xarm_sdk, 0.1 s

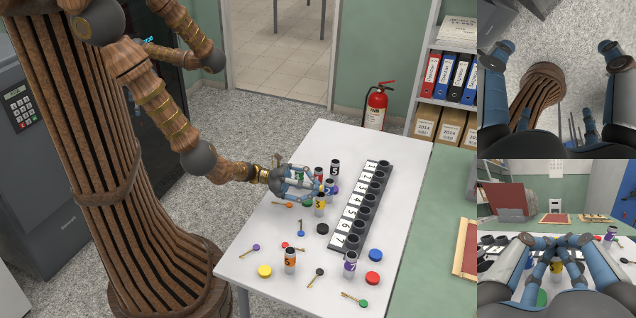R 665 -136 931, 91 -41 0, -29 -64 -71, 8, tips 0 -14 176, 15 -1 176, 0 14 175, -15 -1 176. L -48 551 947, 0 0 -100, 38 93 0, 195, tips 0 110 179, 110 0 179, 0 -110 179, -110 0 179. Base. Camera 432 -1241 1937, -3 79 -61, 100 -1 -6
right.set_servo_cartesian([664.9, -135.9, 931.3, -90.1, -45.1, -114.2])
right.set_gripper_position(35)
right.move_thumb(0.0, -14.0, 175.6)
right.move_index(15.0, -0.5, 176.1)
right.move_middle(-0.2, 13.6, 175.3)
right.move_ring(-15.1, -0.7, 176.3)
left.set_servo_cartesian([-47.7, 551.0, 946.8, -180.0, 0.0, 157.7])
left.set_gripper_position(850)
left.move_thumb(0.0, 109.7, 178.9)
left.move_index(109.8, 0.0, 178.8)
left.move_middle(0.0, -109.8, 178.8)
left.move_ring(-109.8, 0.0, 178.8)
base.move(0.0, 0.0, 0.0)

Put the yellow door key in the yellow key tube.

right.set_servo_cartesian([664.9, -135.9, 931.4, -90.1, -45.0, -114.2])
right.set_gripper_position(120)
right.move_thumb(0.0, -24.0, 179.6)
right.move_index(24.0, 0.5, 179.1)
right.move_middle(-0.2, 24.6, 179.3)
right.move_ring(-24.1, 0.3, 179.3)
left.set_servo_cartesian([-47.8, 550.8, 946.9, -180.0, 0.0, 157.7])
